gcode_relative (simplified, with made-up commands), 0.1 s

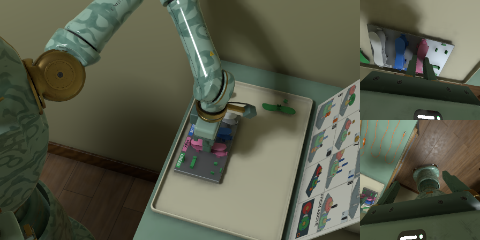R 449 17 277, 0 0 -100, 0 -100 0, 110. L 252 525 47, -1 -1 -100, 68 -73 -1, 17. Base. Camera 881 111 1096, -54 29 -79, 48 88 0

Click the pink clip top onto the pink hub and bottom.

T2 G91 G1 X0.0 Y-0.4 Z-2.2 A0.0 B0.0 C0.0 S10.3
